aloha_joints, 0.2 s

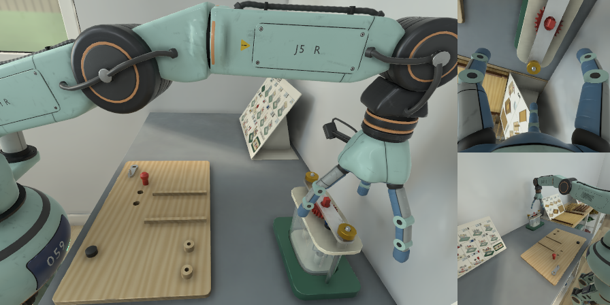R joints 11 60 25 1 89 0, 684 -128 211, 2 1 -100, 98 -18 2, 142, tips 0 -82 147, 70 41 147, -71 41 147. Torso joints 313. Base. Camera 439 -411 492, 9 86 -49, 100 -8 4
[0.191, 1.052, 0.439, 0.025, 1.548, -0.008, 1.00, 0.000, -0.082, 0.147, 0.070, 0.041, 0.147, -0.071, 0.041, 0.147, 0.313, 0.000, 0.000, 0.000]

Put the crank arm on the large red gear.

[0.170, 0.898, 0.716, 0.024, 1.425, -0.016, 0.91, 0.000, -0.069, 0.147, 0.060, 0.035, 0.147, -0.061, 0.035, 0.147, 0.313, 0.000, 0.000, 0.000]
